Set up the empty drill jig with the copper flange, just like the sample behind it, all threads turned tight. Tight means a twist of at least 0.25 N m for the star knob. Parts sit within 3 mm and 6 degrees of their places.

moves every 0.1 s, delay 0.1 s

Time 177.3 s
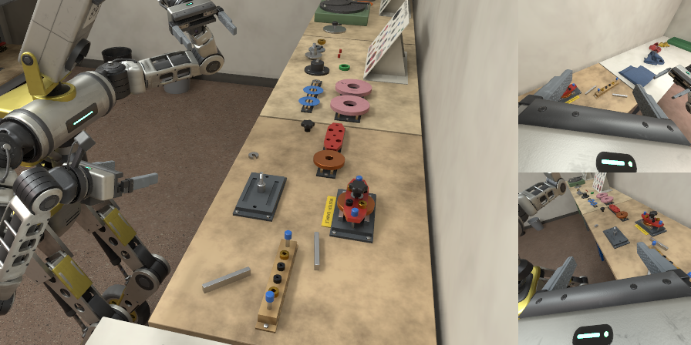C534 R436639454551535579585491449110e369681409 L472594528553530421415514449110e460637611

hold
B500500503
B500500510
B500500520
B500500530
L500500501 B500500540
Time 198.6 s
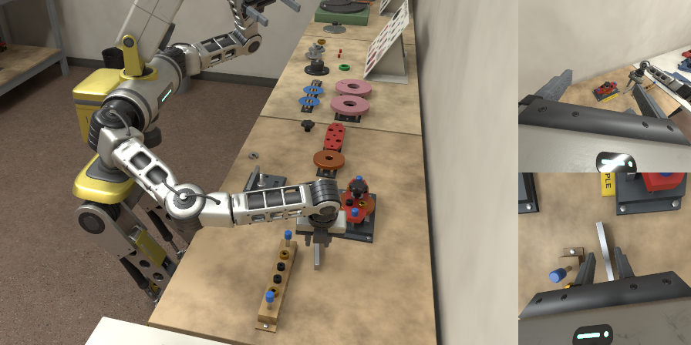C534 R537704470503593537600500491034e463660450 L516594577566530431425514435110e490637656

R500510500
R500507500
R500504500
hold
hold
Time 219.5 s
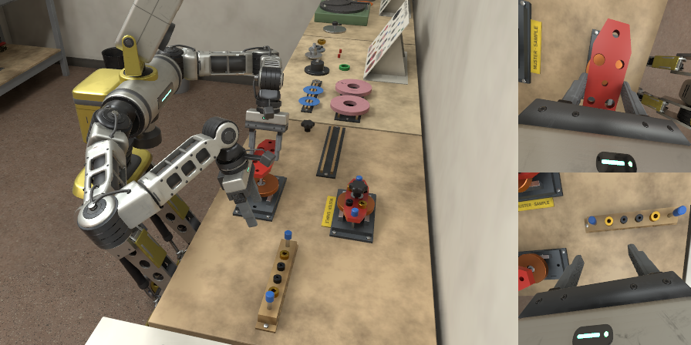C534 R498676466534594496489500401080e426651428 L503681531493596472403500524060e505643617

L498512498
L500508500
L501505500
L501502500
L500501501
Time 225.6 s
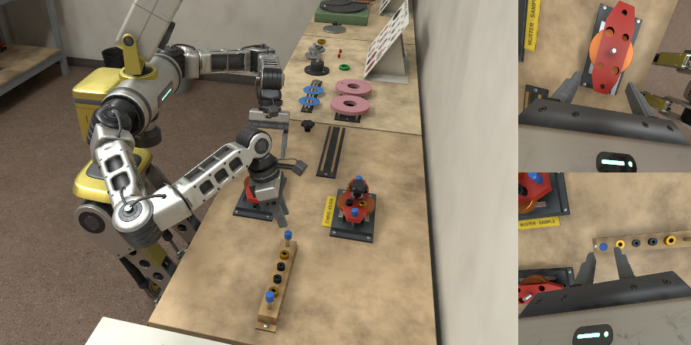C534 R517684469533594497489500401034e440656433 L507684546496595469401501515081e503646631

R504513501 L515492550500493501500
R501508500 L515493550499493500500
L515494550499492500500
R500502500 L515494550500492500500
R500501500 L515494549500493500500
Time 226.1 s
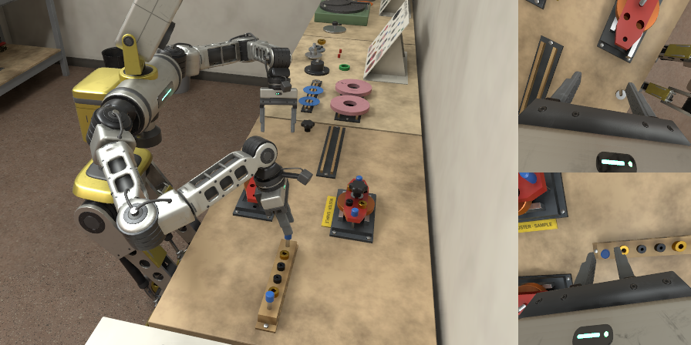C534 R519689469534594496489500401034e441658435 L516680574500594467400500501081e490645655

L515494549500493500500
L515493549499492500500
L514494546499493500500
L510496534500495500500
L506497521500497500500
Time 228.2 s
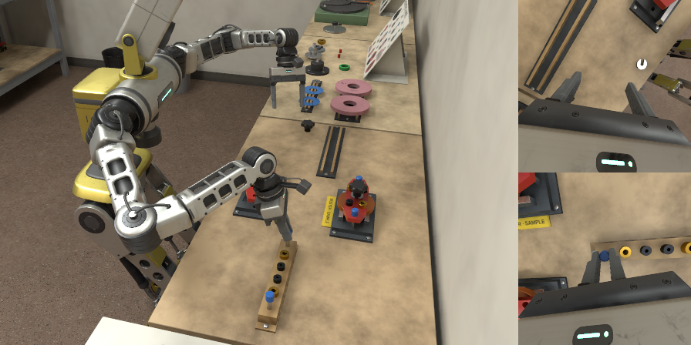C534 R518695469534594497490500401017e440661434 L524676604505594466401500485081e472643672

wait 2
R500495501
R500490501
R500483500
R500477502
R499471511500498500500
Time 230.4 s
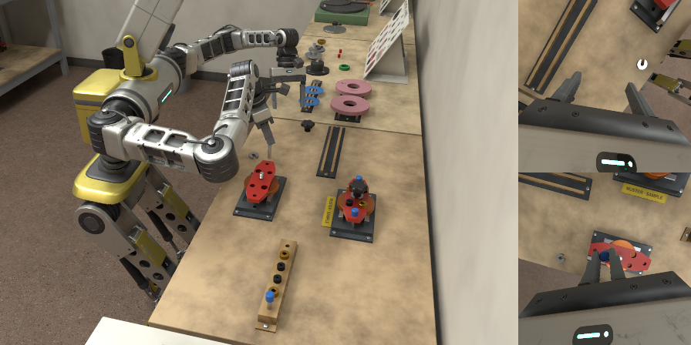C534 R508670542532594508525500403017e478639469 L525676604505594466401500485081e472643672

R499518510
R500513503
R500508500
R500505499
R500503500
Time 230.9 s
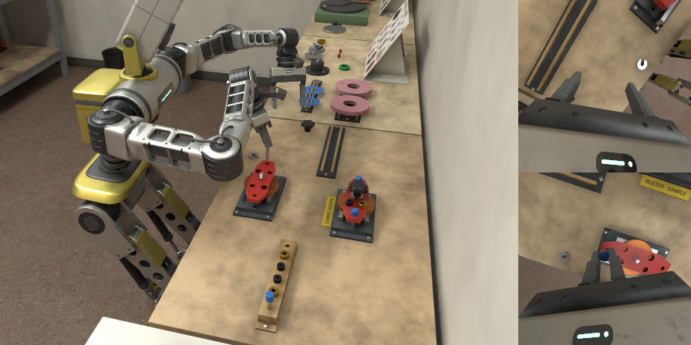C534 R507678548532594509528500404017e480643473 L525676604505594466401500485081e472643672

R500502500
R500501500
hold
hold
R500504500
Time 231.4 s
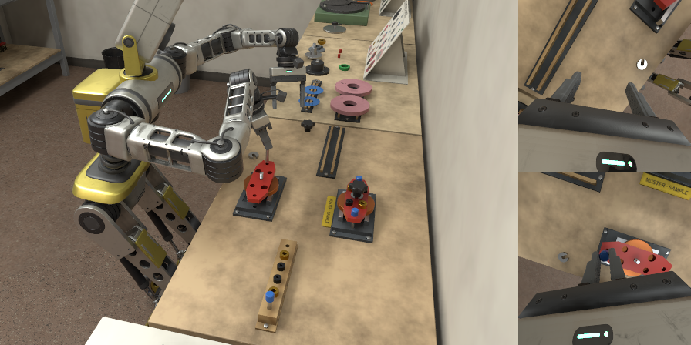C534 R507679548532594509528500404017e480644473 L525676604505594466401500485081e472643672

R500508500
R500508500
R500507500
R500505500
R500503500
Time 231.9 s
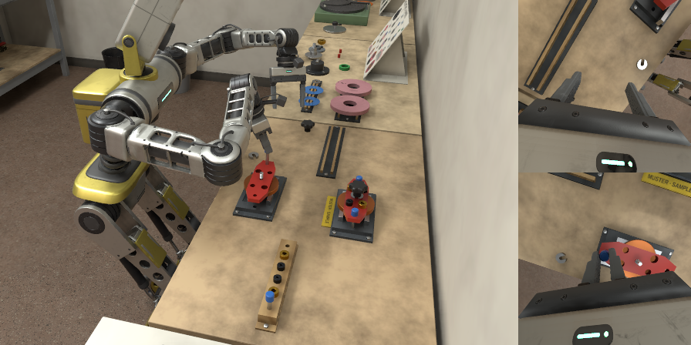C534 R507683548532594509528500404017e480645473 L525676604505594466401500485081e472643672

hold
hold
hold
R500507500
R500514500
R500516500
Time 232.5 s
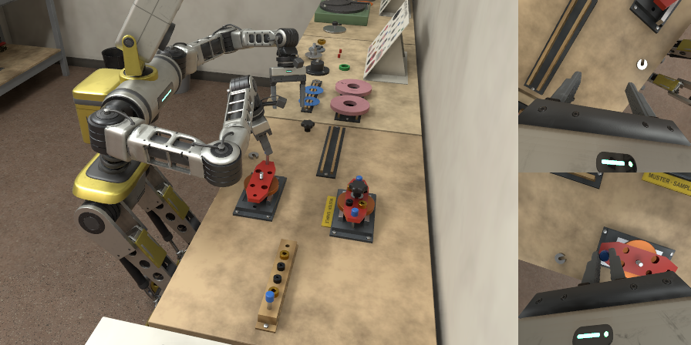C534 R507685548532594509528500404017e480647473 L525676604505594466401500485081e472643672

R500516500
R500516500
R500514500
R500509500
R500504500
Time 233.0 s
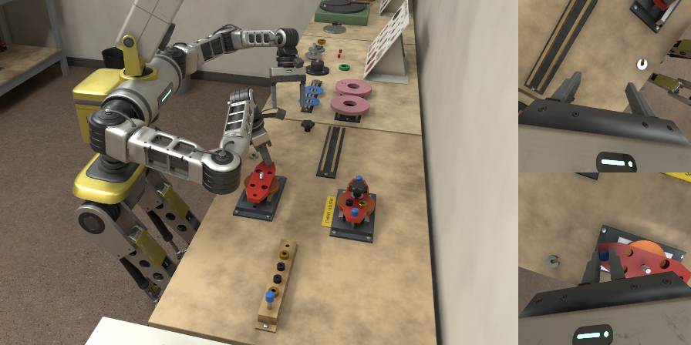C534 R507693548532594509528500404017e479651472 L525676604505594466401500485081e472643672

hold
hold
R499503500500500500510
hold
hold
hold
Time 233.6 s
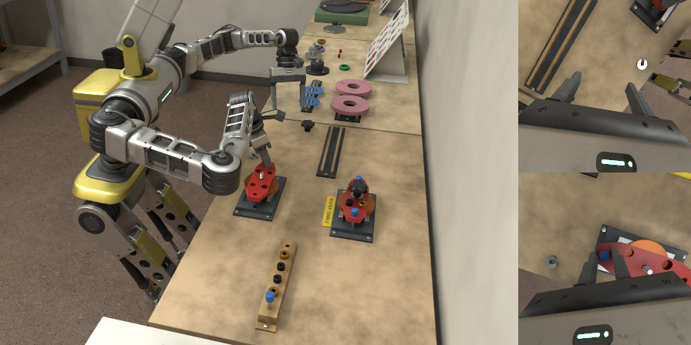C534 R507694548532594509528500404026e479652472 L525676604505594466401500485081e472643672

hold
hold
R500493500
R500484498
R501476489500502500500
R501473477500505500507
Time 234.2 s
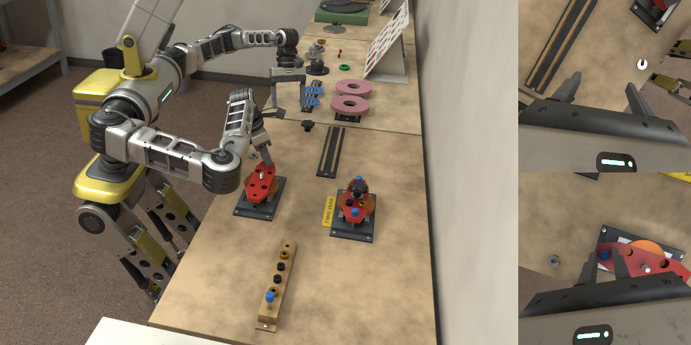C534 R507691548532594510528500404027e479650472 L525676604505594466401500485081e472643672

R500478463500508500500
R500486452500511500500
R500492447500512500500
R500495446500512500500
R500498446500512500500
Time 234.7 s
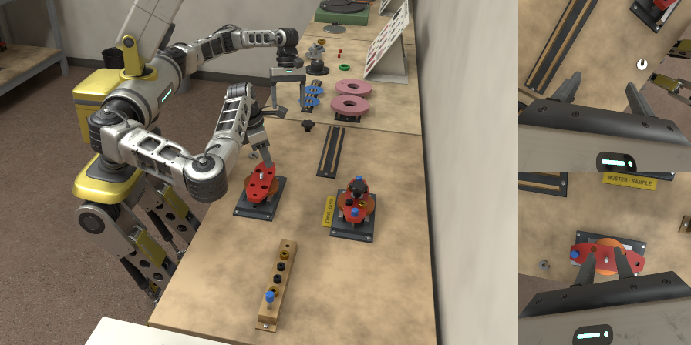C534 R507681526534594504512500401034e471646456 L525676604505594466401500485081e472643672

R500499446499512500500
R500499446499512500500
R500498446499512499500
R500499446500511499500
R500499446500512500500
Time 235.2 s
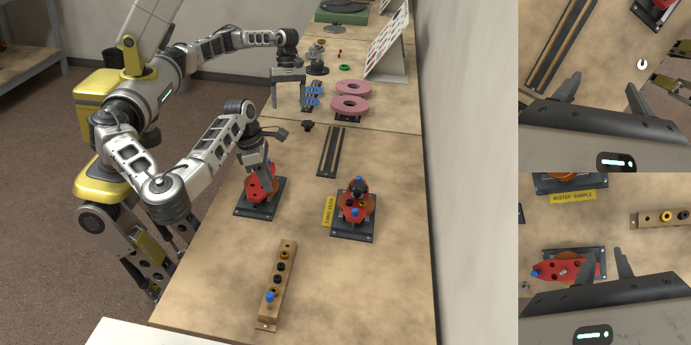C534 R507680496535594496489500401034e452646438 L525676604505594466401500485081e472643672

R499499446499512500500e466495483
R499498446499512500500
R500498446500512500500
R500499446500512500500
R500498446500512500500
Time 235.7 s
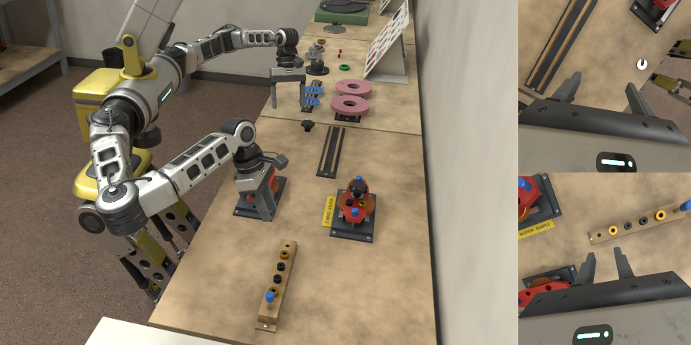C534 R507679466533594488467500406034e433644429 L525676604505594466401500485081e472643672

R499499446500512499500
R499501447499512499500
R499502447499512500500
R500507448499511500500
R500513452500511500500
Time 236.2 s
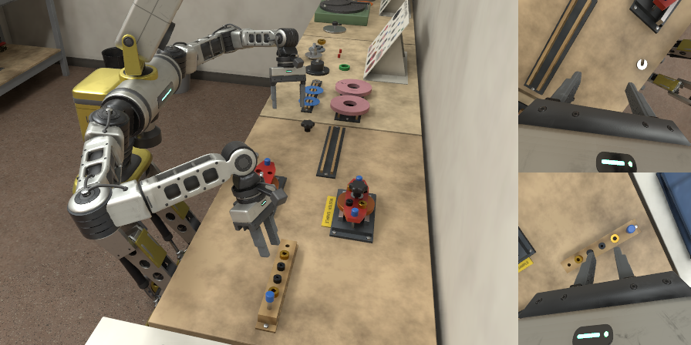C534 R507679436530594481446500416034e423644427 L525676604505594466401500485081e472643672

R499518466500508500500
R499520482499504499500
R500515493
R501509499
hold
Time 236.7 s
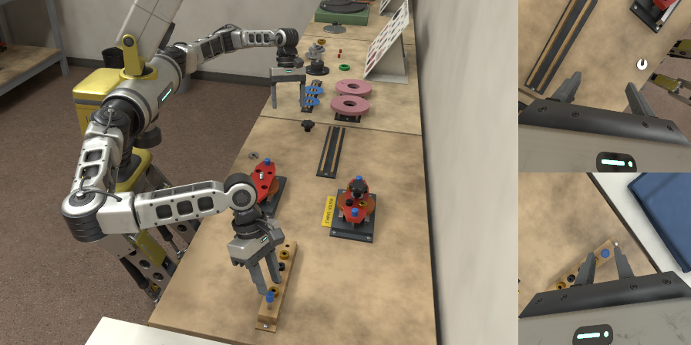C534 R506688420528593477436500423034e420645426 L525676604505594466401500485081e472643672

R500502501
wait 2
R500500500
hold
R500501500
R500506500
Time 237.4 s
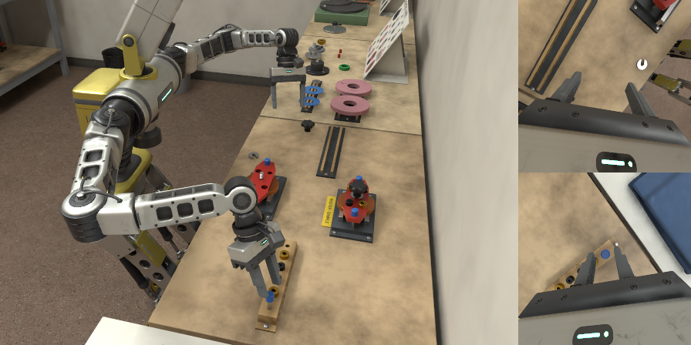C534 R506689420528593477436500423034e420646426 L525676604505594466401500485081e472643672

R500511500
R500513500
R500512500
R500508500
hold
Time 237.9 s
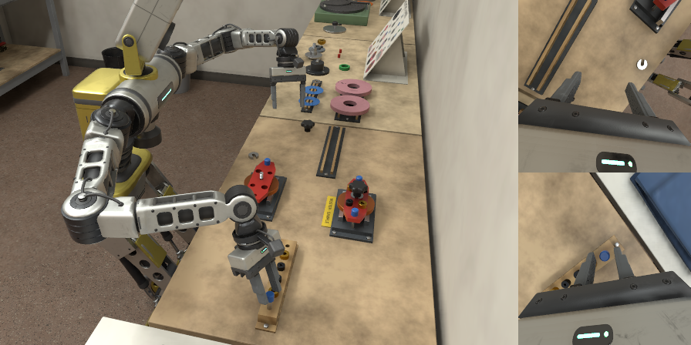C534 R506695420528593477436500423034e419647426 L525676604505594466401500485081e472643672

R500501500
R500500500500500500475
hold
hold
hold
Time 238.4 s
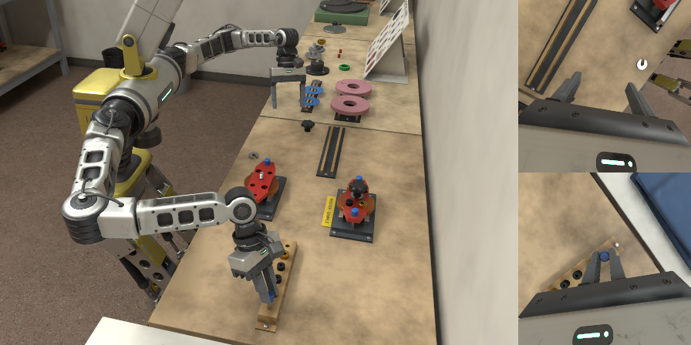C534 R506695420528593477436500423017e419647426 L525676604505594466401500485081e472643672

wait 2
R500496500
R500490500
R500483500
R500477502
R499472511
R498471523500501501500e506492500
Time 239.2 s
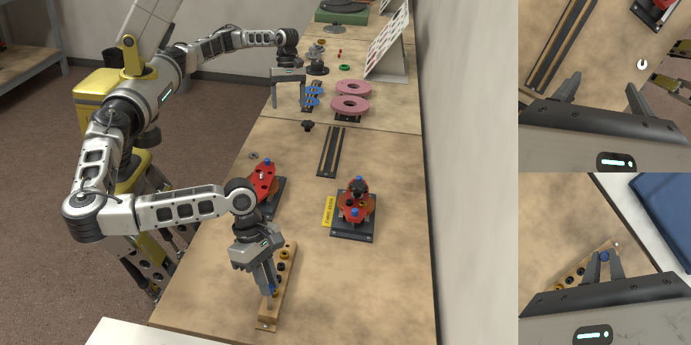C534 R506688420528593477436500423017e420646426 L525676604505594466401500485081e472643672

R497474536
R496481546500501500500
R495487550
R496490551
R496492552501501500500
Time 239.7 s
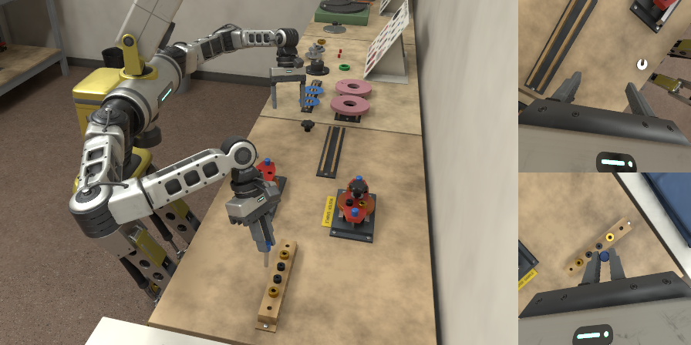C534 R504676441528593476435500424017e425643427 L525676604505594466401500485081e472642672

R495493552e528496508
R495493552500501501500
R496493552e534492513 Le500502500
R496493553500501500500e534482516
R495493553e532474518 Le499498499
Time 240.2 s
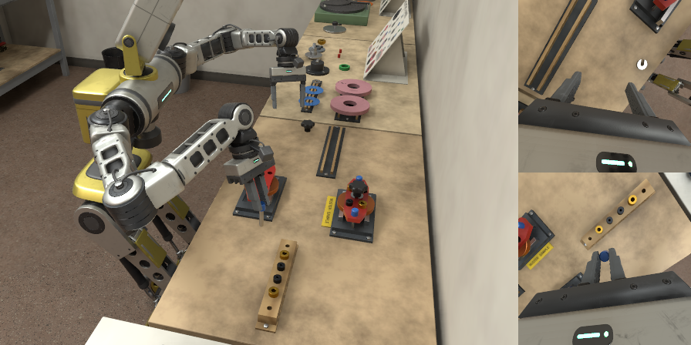C534 R502672470527593476434500425017e441641432 L525676604505594466401500485081e472643672

R495494552501501500500e532469523
R495495552e530466526
R495500552501501500500e529465531
R496505549e528472534
R497513537500501500500e524490527
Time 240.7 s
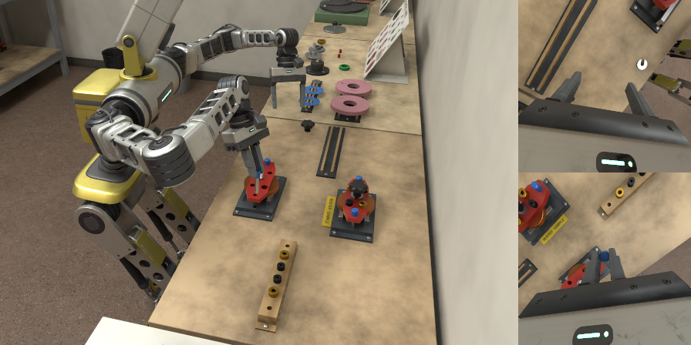C534 R499670499527593476433500426017e458624446 L525676604505594466401500485081e472642672

R498519523e517503517
R499518511
R499513503
R500508500
R500505499
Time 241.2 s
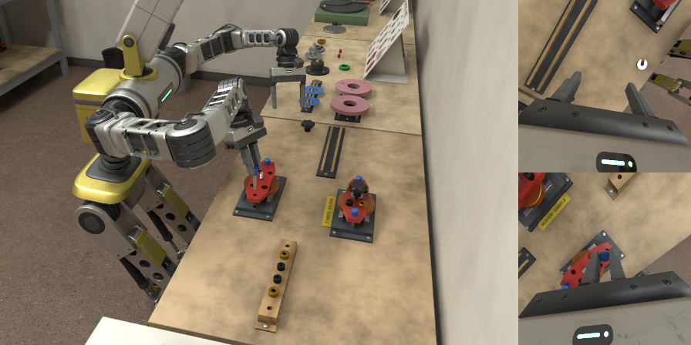C534 R498678511526593475432500427017e466623454 L525676604505594466401500485081e472642672

R500503500
R500502500
hold
hold
hold
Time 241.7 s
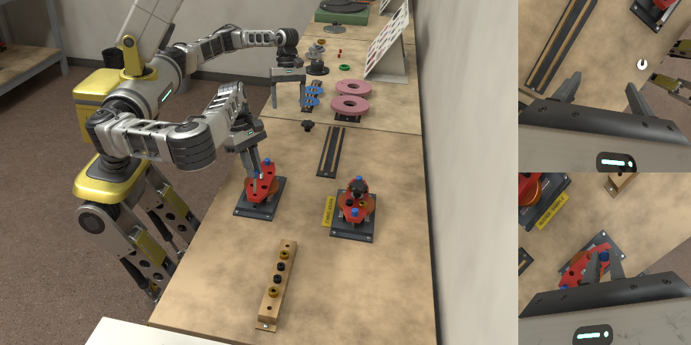C534 R498679511526593475432500427017e467624454 L525676604505594466401500485081e472642672

R501503500
R501507500
R500508500
R499507500
R500505500
R500503500
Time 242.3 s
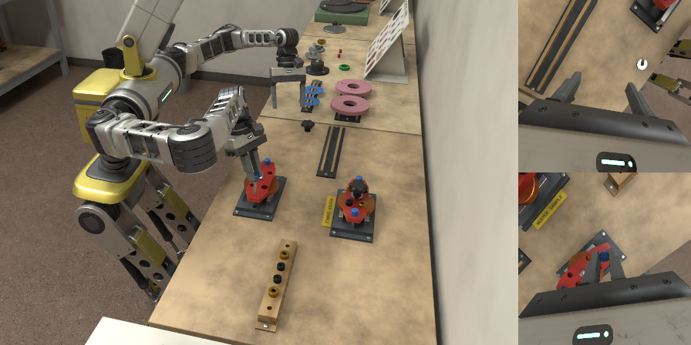C534 R498683511526593475432500427017e467626454 L525676604505594466401500485081e472642672

hold
hold
hold
R500507500
R500514500
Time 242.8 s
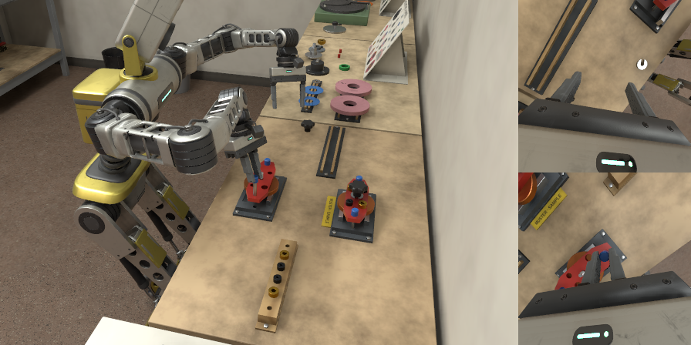C534 R498684511527593475432500427017e467626454 L525676604505594466401500485081e472642672

R500517500
R500516500
R500515500
R500514500
R500509500
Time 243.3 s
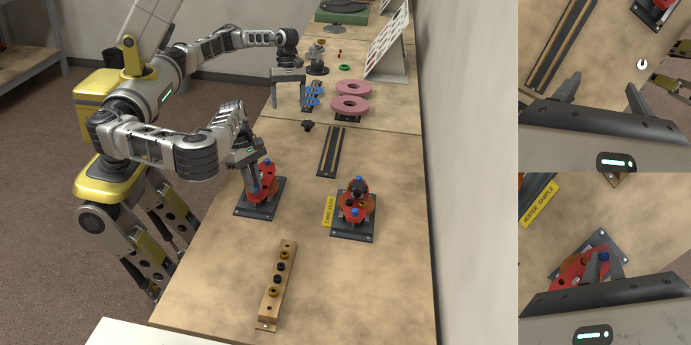C534 R498693511526593475432500427017e468631454 L525676604505594466401500485081e472642672

R500504500
hold
hold
hold
R500500500500500500510
hold
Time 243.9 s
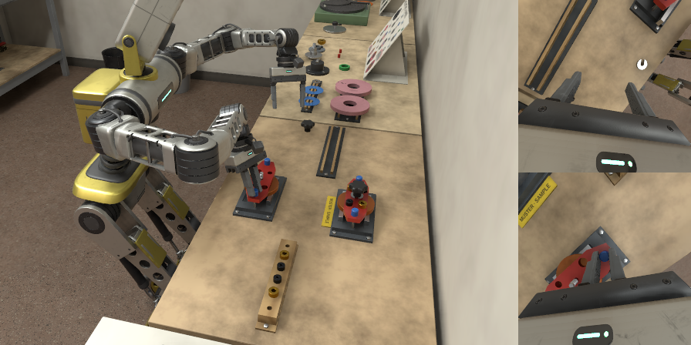C534 R498695511527593475432500427016e469632454 L525676604505594466401500485081e472642672

hold
hold
hold
hold
R500492500
R500483499
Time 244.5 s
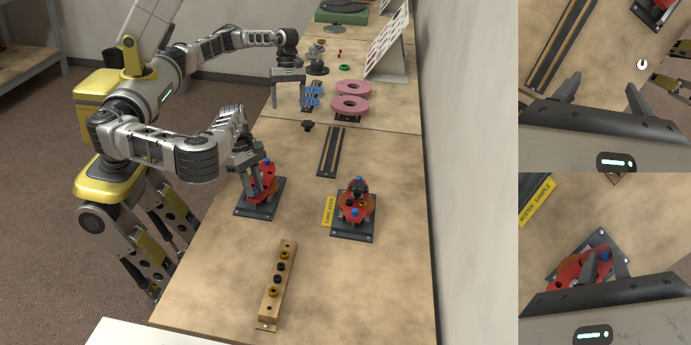C534 R498694511526593475432500427026e469632454 L525676604505594466401500485081e472642672

R503478490501498500500
R507477479501496501505
R512484466500493501500e473493474
R516493455500490500500e465499469
R517499450500489500500
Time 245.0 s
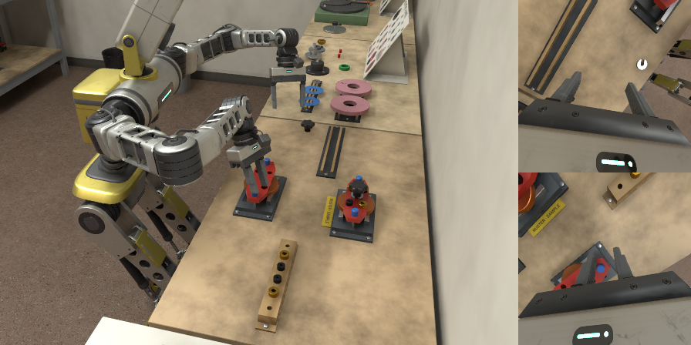C534 R502684499528594478438500421031e461628447 L525676604505594466401500485081e472642672

R518503449500490501500
R518506450500490501500
R517507450500489500500
R516511451500489500500
R515516456500490500500
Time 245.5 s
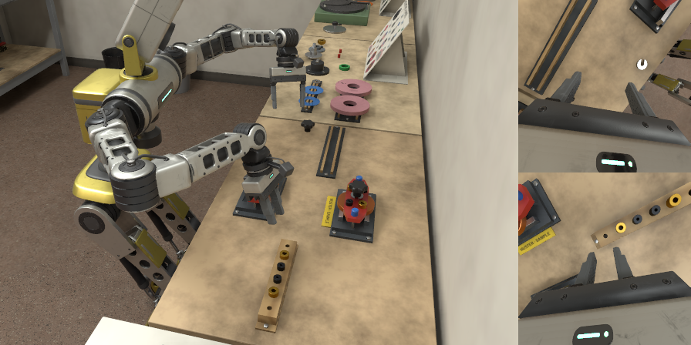C534 R512687471530594485455500410031e442633433 L525676604505594466401500485081e472642672

R511521469500493500500
R506522483500496500500
R502516494
R500509499
R500504501
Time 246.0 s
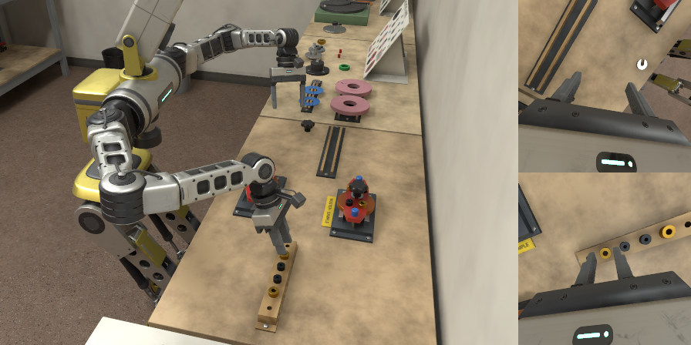C534 R516697459531594488464500407031e436638430 L525676604505594466401500485081e472642672

hold
R500501500
hold
R500500500
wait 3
R500505500
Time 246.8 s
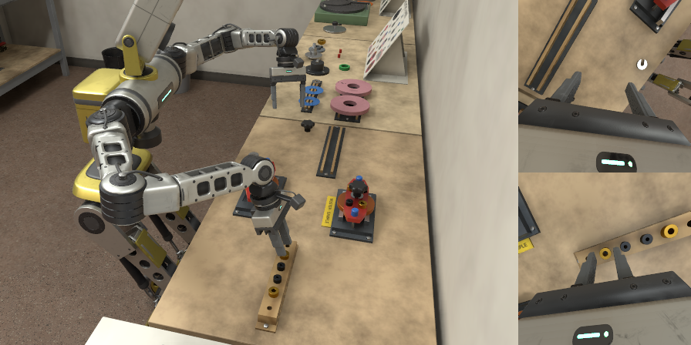C534 R516697459531594488464500407031e436638430 L525676604505594466401500485081e472642672

R500509500499500500500e502498501
R500511500
R500508500
R500506500
R500503500
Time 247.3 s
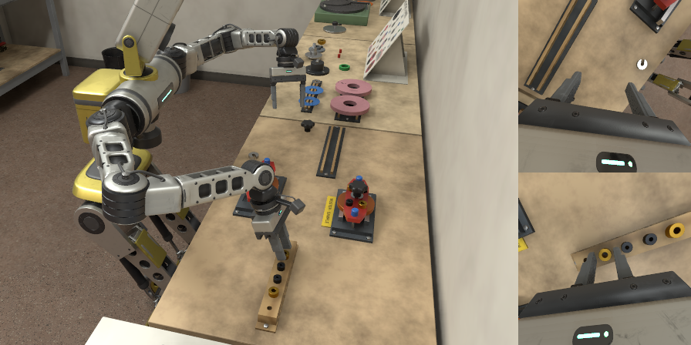C534 R516701459531594487464500407031e437639431 L525676604505594466401500485081e472643672

R500502500
hold
hold
R500500500500500500480
hold
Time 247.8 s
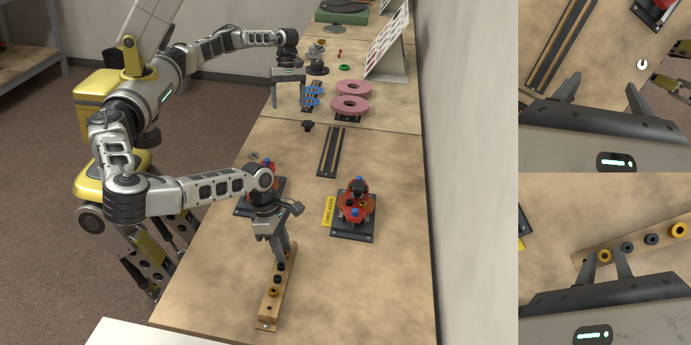C534 R516702459531594487464500407031e437639431 L525676604505594466401500485081e472643672

hold
hold
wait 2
R500491500
R500482501
R498474509500498500500
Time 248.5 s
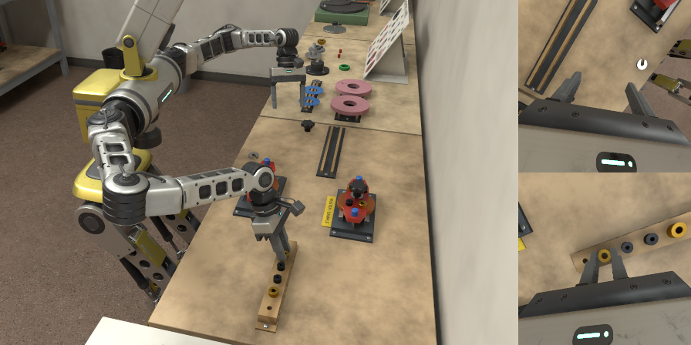C534 R516701459531594487464500407021e437639431 L525676604505594466401500485081e472643672

R496471520500496500500
R494474532500494500500
R493479541500492500500
R492484546500491500500
R491487548500491501500e521490511
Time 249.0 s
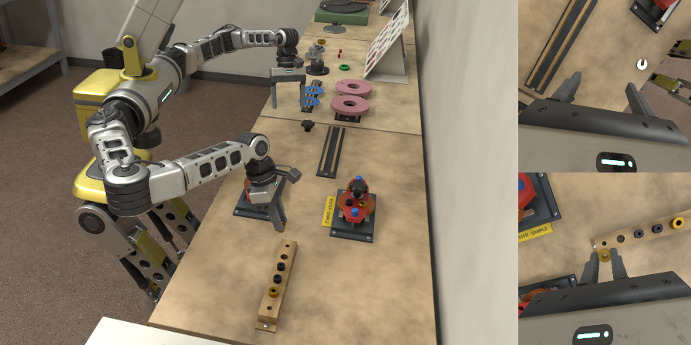C534 R514687472533594490472500404021e440634432 L525676604505594466401500485081e472643672

R491489548501491500500e522487514
R491491548501491500500
R491492548500491500500
R491492548500491500500
R492497548500491500500
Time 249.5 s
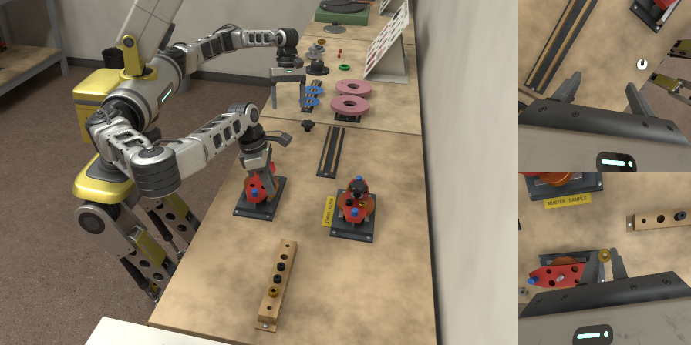C534 R508681499534594496489499401021e452628440 L525676604505594466401500485081e472642672

R492503545500491501500
R494511533501493501500
R496517519501496500500
R498517508
R499513503
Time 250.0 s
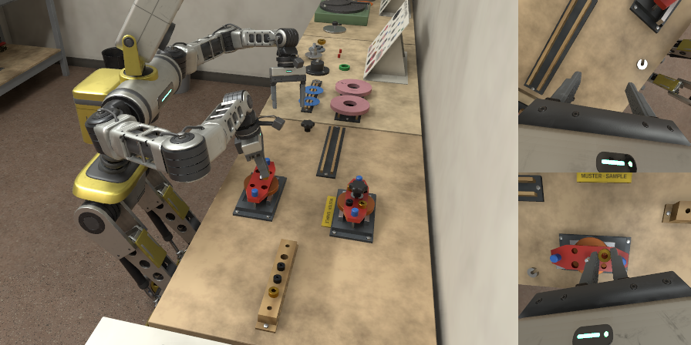C534 R505685519533594501503500400021e465628450 L525676604505594466401500485081e472642672

R500508500
R501505499
R500503499e500499501
R500502500e500497501
hold
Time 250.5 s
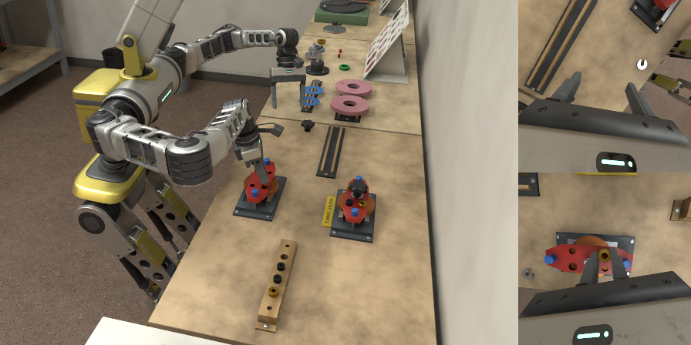C534 R505689520533594501503500400021e465630451 L525676604505594466401500485081e472642672

hold
hold
R500505500
R500510500
R500511500
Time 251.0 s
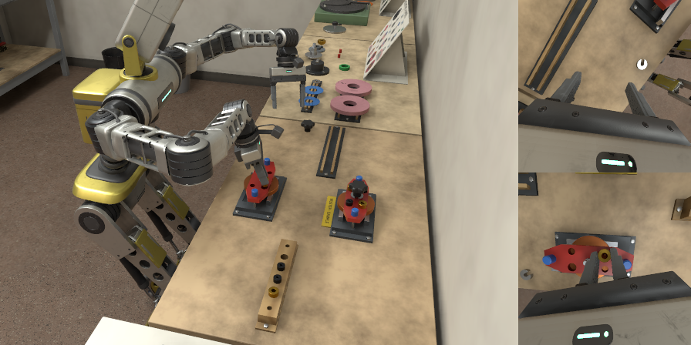C534 R505691520533594501503500400021e466630451 L525676604505594466401500485081e472642672

R500509500
R500507500
R500504500
hold
hold
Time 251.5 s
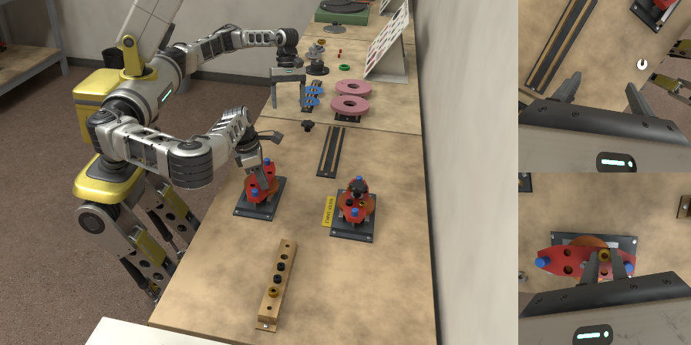C534 R505695520534594501503500400021e466633451 L525676604505594466401500485081e472642672

R500501500500500500510
R500501500500500500507
hold
hold
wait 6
R500494500
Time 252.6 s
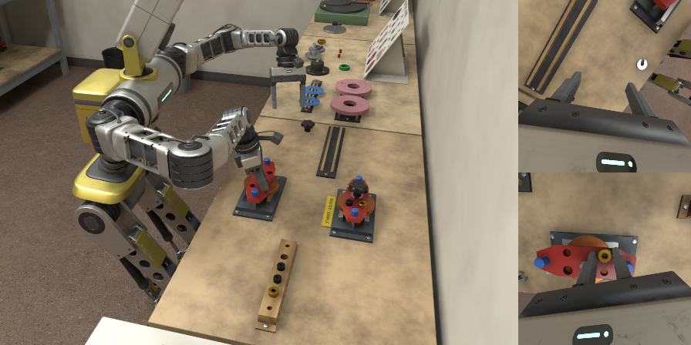C534 R505695520534594501503500400028e466633451 L525676604505594466401500485081e472643672

R500487499
R501481492500501500500
R502479482500502500500
R504482468500504500500
R505488457500506500500
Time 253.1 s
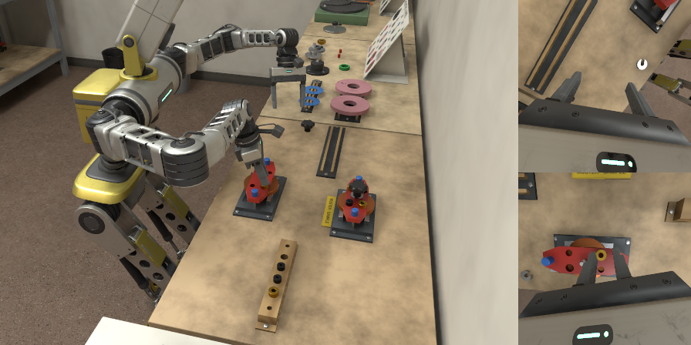C534 R505687516534594501502500400028e463630448 L525676604505594466401500485081e472642672

R506494452500506500500e468501475
R507499451500506500500e468501478
R507501451500506500500e469506480
R506502451500506500500e471509483
R506502451499507500500e472507485
